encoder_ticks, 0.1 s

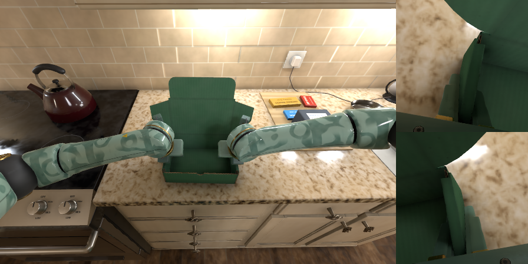R joints 89 30 -112 109 67 -82 120, 497 -120 25, 51 -2 -86, -3 -100 0, 9. L joints 64 30 -80 106 67 -100 105, 499 100 23, 47 -1 -88, -2 -100 0, 9. Torso joints 387. Base. Head 0 46. Camera 127 0 512, 70 0 -71, 0 -100 0
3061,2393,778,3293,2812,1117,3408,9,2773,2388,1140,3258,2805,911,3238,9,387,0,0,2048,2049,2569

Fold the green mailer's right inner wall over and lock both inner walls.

3044,2388,772,3276,2788,1133,3406,7,2766,2391,1137,3263,2778,918,3246,4,386,0,0,2048,2049,2569
